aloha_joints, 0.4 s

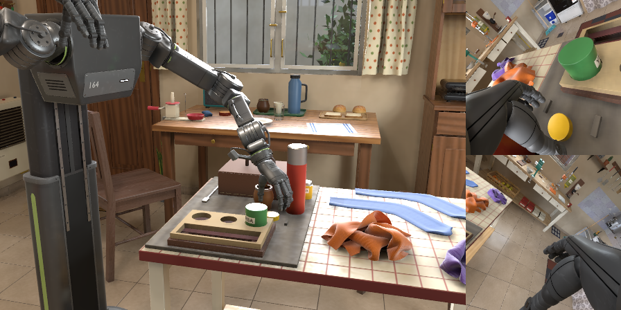R joints 25 116 0 124 105 -66 33, 398 -351 1284, 0 0 -100, 100 0 0, 81, tips 13 -10 103, 18 89 104, 3 90 105, -11 90 102, -24 88 86. L joints 50 41 -80 89 34 -43 44, 551 150 839, 0 0 -100, -94 34 0, 69, tips 13 2 105, 18 -80 105, 3 -80 105, -11 -80 102, -23 -81 90. Torso joints 812. Base. Camera 1036 -952 1305, -47 84 -26, 88 48 0
[0.871, 0.710, -1.388, 1.548, 0.590, -0.756, 0.767, 0.86, 0.013, 0.002, 0.105, 0.018, -0.080, 0.105, 0.003, -0.080, 0.105, -0.011, -0.080, 0.102, -0.023, -0.081, 0.090, 0.440, 2.018, 0.003, 2.160, 1.836, -1.155, 0.582, 1.00, 0.013, -0.010, 0.103, 0.018, 0.089, 0.104, 0.003, 0.090, 0.105, -0.011, 0.090, 0.102, -0.024, 0.088, 0.086, 0.812, 0.000, 0.000, 0.000]

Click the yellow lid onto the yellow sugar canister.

[0.821, 0.659, -1.392, 1.439, 0.548, -0.680, 0.763, 0.71, 0.012, -0.004, 0.105, 0.018, -0.074, 0.105, 0.003, -0.074, 0.105, -0.011, -0.074, 0.102, -0.023, -0.077, 0.091, 0.440, 2.018, 0.002, 2.160, 1.836, -1.155, 0.582, 1.00, 0.013, -0.010, 0.103, 0.018, 0.089, 0.104, 0.003, 0.090, 0.105, -0.011, 0.090, 0.102, -0.024, 0.088, 0.086, 0.812, 0.000, 0.000, 0.000]
